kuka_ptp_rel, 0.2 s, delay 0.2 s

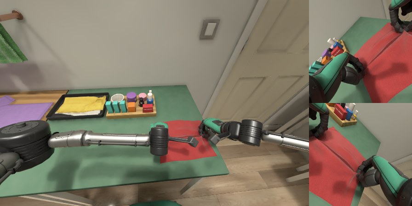R joints 70 89 -94 132 32 -40 59, 406 -274 794, 2 1 -100, 98 19 3, 0, tips 16 43 122, 23 56 125, 5 54 123, -10 43 56, -22 42 51. L joints 71 20 -94 114 24 -86 87, 400 -70 794, 1 0 -100, -98 17 -1, 0, tips 17 -42 122, 23 -56 124, 6 -56 123, -10 -42 57, -22 -41 52. Torso joints 226. Base. Head -5 36. Camera 148 -7 1280, 71 -7 -70, -9 -100 1

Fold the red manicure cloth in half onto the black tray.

L: PTP_REL {A1 0.05, A2 0.09, A3 0.14, A4 -0.21, A5 0.11, A6 0.23, A7 -0.24}
L: SET_thumb({thumb_x 0.2, thumb_y -3.7, thumb_z -2.3})
L: SET_index({index_x -0.5, index_y 1.5, index_z -1.2})
L: SET_middle({middle_x 0.1, middle_y 2.1, middle_z -1.3})
